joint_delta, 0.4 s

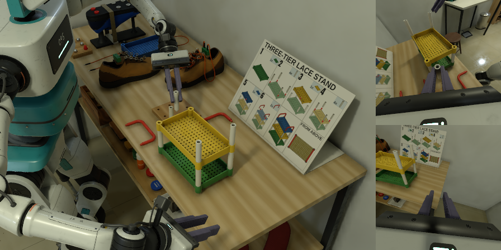R joints 53 73 -59 66 -40 55 -77, 588 -444 162, 61 60 -53, 70 -71 0, 30. L joints 91 58 -108 110 -59 31 -48, 471 86 151, 19 -75 -63, -97 -25 0, 15. Torso joints 359. Camera 577 -1042 979, -5 77 -64, 100 5 -1

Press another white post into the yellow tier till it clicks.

R502502500502498501503500 L646409422583395430755485 T498
